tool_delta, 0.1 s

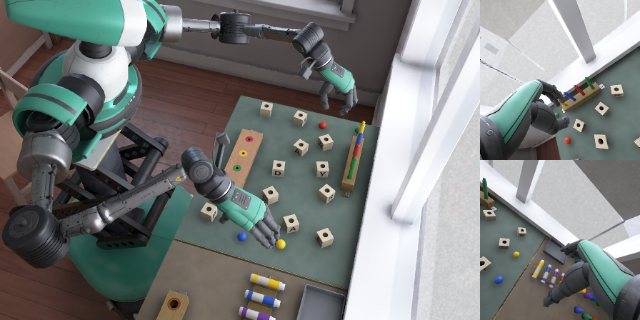R 27 921 557, 0 100 -1, 95 0 -31, 96, tips 15 -12 123, 21 106 124, 4 106 125, -13 107 122, -28 104 102. L 271 946 958, -1 100 0, -95 0 31, 29, tips 15 -25 124, 24 -69 125, 6 -69 125, -10 -40 66, -21 -39 59. Base. Camera 1157, 1 78 63, 100 -1 0

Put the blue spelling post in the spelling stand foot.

R500500500500500500500 L500447505500500500499t500500500i500500501m500500500r500500500l500500500 B500500500
